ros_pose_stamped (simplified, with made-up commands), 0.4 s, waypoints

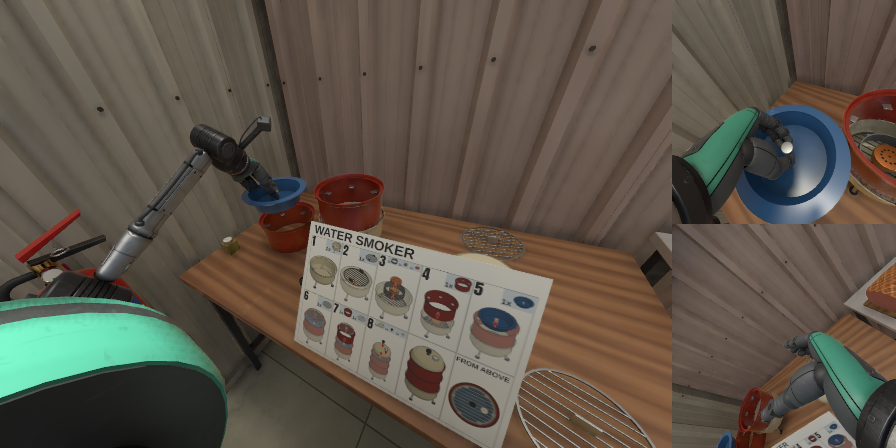R 489 -99 482, 39 91 -16, 89 -41 -18, 96, tips 15 -12 123, 21 106 124, 4 106 125, -13 107 122, -28 104 102. L 506 543 266, 34 -20 -92, -51 -86 -1, 14, tips 15 -31 124, 23 -60 125, 6 -60 125, -10 -42 56, -22 -42 51. Base. Head 35 26. Camera 155 54 526, 65 52 -56, 57 -82 -10
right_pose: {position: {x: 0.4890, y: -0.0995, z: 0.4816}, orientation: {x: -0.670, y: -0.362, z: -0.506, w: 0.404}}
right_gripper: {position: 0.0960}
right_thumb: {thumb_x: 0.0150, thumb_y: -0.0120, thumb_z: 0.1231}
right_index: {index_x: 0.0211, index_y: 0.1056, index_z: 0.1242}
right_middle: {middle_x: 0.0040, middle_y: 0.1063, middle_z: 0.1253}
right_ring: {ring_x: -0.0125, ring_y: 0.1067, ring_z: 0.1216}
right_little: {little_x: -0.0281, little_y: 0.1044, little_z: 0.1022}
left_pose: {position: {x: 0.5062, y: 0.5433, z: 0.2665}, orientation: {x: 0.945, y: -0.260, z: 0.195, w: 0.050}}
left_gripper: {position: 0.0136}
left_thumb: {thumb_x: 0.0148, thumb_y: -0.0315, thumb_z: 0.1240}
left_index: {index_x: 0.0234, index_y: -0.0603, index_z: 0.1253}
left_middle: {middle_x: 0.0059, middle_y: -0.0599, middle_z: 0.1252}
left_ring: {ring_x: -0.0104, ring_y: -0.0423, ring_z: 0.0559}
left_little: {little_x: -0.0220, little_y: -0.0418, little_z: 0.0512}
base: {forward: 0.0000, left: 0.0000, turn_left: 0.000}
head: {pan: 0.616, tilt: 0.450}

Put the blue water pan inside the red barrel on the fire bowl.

right_pose: {position: {x: 0.4887, y: -0.0998, z: 0.4817}, orientation: {x: -0.670, y: -0.362, z: -0.506, w: 0.405}}
left_pose: {position: {x: 0.6143, y: 0.4510, z: 0.3450}, orientation: {x: 0.898, y: -0.390, z: 0.190, w: 0.077}}
left_gripper: {position: 0.0000}
left_thumb: {thumb_x: 0.0168, thumb_y: -0.0522, thumb_z: 0.1162}
left_index: {index_x: 0.0218, index_y: -0.0504, index_z: 0.1218}
left_middle: {middle_x: 0.0062, middle_y: -0.0505, middle_z: 0.1207}
left_ring: {ring_x: -0.0106, ring_y: -0.0426, ring_z: 0.0556}
left_little: {little_x: -0.0216, little_y: -0.0417, little_z: 0.0512}
